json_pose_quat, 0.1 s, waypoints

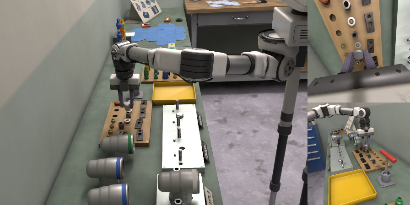R 785 -66 108, 1 -1 -100, -100 0 -1, 29. Base. Camera 600 1145 746, 6 -88 -46, -100 -4 -5
{"arm": {"position": [0.785, -0.066, 0.108], "rotation": [0.000, -0.706, 0.708, -0.010], "gripper": 0.029}, "base": [0.000, 0.000, 0.000]}

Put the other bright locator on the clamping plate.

{"arm": {"position": [0.733, -0.019, 0.113], "rotation": [-0.003, -0.703, 0.711, -0.001], "gripper": 0.000}}
